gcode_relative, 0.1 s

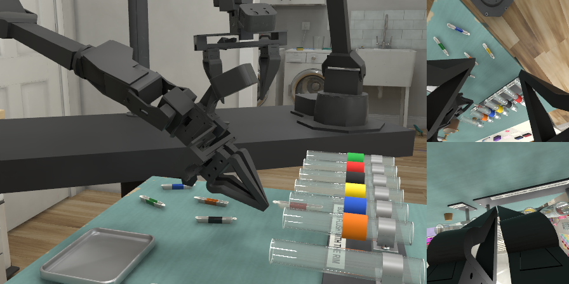R 570 36 68, 46 62 -63, -82 57 -5, 2. L 343 96 164, 5 5 -100, 5 100 5, 66. Camera 1050 -171 273, -93 28 -25, 29 96 0

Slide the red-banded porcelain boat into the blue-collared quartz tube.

T1 G91 G1 X-0.1 Y0.5 Z0.0
